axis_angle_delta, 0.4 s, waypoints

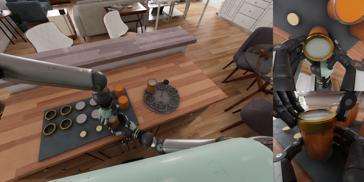R 414 70 53, 63 76 -14, 77 -64 0, 63, tips 0 -41 145, 23 40 146, 0 40 146, -23 40 146. L 419 76 114, 0 0 -100, 63 -78 0, 66, tips 0 42 145, 23 -35 147, 0 -42 147, -23 -35 147. Base. Camera 127 -14 740, 58 -12 -80, -19 -98 0

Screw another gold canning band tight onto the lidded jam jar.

right position: 0.1 -0.1 0.0; rotation: 0.13 0.04 -0.99 0.7; gripper: 4.9; thumb: 0.0 3.0 -0.7; index: 0.0 -1.7 -0.3; middle: 0.0 -1.7 -0.3; ring: 0.0 -1.7 -0.3
left position: 0.0 0.0 -0.1; rotation: 0.00 0.00 -1.00 52.5; gripper: 5.1; thumb: 0.0 -1.9 -0.3; index: 0.0 0.8 -0.1; middle: 0.0 1.1 -0.1; ring: 0.0 0.8 -0.1
base: 0.0 0.1 0.0
